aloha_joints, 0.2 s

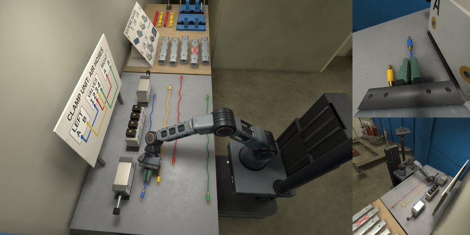R joints -1 43 80 71 66 64, 631 175 24, 15 87 -47, 98 -18 0, 5. Torso joints 356. Base. Camera 467 439 924, 4 -57 -82, -100 -4 -2
[-0.021, 0.751, 1.390, 1.231, 1.159, 1.123, 0.06, 0.356, 0.000, 0.000, 0.000]

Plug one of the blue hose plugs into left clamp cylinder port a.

[-0.021, 0.751, 1.390, 1.232, 1.159, 1.124, 0.06, 0.356, 0.000, 0.000, 0.000]
